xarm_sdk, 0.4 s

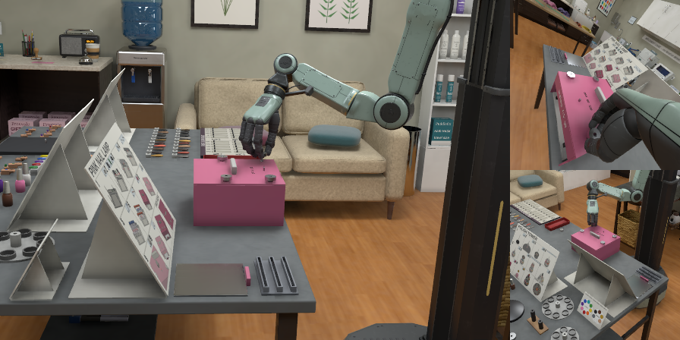R 505 -95 149, -2 1 -100, 71 70 0, 20, tips 19 37 149, 27 75 150, 5 77 150, -16 71 145. Base. Camera 698 1608 577, -10 -96 -27, -100 9 4
arm.set_servo_cartesian([504.8, -94.9, 149.0, -179.8, -1.4, 134.5])
arm.set_gripper_position(149)
arm.move_thumb(19.2, 36.5, 148.6)
arm.move_index(27.2, 75.0, 149.9)
arm.move_middle(4.6, 76.7, 150.2)
arm.move_ring(-16.3, 70.8, 145.2)
base.move(0.0, 0.0, 0.0)

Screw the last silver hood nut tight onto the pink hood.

arm.set_servo_cartesian([502.8, -94.8, 147.5, -179.8, -1.4, 134.5])
arm.set_gripper_position(39)
arm.move_thumb(20.1, 45.8, 145.9)
arm.move_index(26.6, 69.2, 147.7)
arm.move_middle(5.0, 72.4, 148.8)
